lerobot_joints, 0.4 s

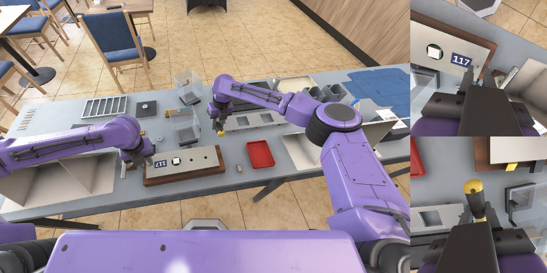R joints 85 18 80 69 -55 -94 -118, 561 -54 92, -10 7 -99, -28 95 9, 30. L joints 95 69 70 132 -71 -93 -68, 368 225 112, -1 0 -100, -34 94 0, 24. Torso joints 840. Base. Head 0 57. Camera 120 0 682, 54 0 -84, 0 -100 0
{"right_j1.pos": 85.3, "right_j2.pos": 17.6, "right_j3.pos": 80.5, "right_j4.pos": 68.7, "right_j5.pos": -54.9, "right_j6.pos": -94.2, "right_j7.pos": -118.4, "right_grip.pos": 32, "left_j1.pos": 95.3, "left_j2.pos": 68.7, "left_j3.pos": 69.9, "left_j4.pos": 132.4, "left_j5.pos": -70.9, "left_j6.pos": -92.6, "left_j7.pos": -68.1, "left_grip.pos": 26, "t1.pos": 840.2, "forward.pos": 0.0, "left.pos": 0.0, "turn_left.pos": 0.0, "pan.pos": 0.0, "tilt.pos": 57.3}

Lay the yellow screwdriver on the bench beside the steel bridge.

{"right_j1.pos": 79.7, "right_j2.pos": 13.1, "right_j3.pos": 77.2, "right_j4.pos": 61.9, "right_j5.pos": -67.2, "right_j6.pos": -85.5, "right_j7.pos": -132.2, "right_grip.pos": 0, "left_j1.pos": 95.4, "left_j2.pos": 68.6, "left_j3.pos": 69.8, "left_j4.pos": 132.4, "left_j5.pos": -70.9, "left_j6.pos": -92.7, "left_j7.pos": -67.9, "left_grip.pos": 26, "t1.pos": 839.8, "forward.pos": 0.0, "left.pos": 0.0, "turn_left.pos": 0.0, "pan.pos": 0.0, "tilt.pos": 57.3}
